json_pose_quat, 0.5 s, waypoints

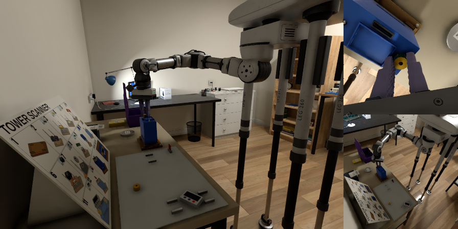R 688 -218 960, 0 0 -100, 74 -68 0, 18. Base. Camera 862 607 1160, -34 -91 -24, -93 36 -3
{"arm": {"position": [0.688, -0.218, 0.960], "rotation": [0.000, 0.916, 0.401, -0.002], "gripper": 0.018}, "base": [0.000, 0.000, 0.000]}

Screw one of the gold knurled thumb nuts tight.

{"arm": {"rotation": [0.002, 0.936, 0.352, -0.005], "gripper": 0.028}}
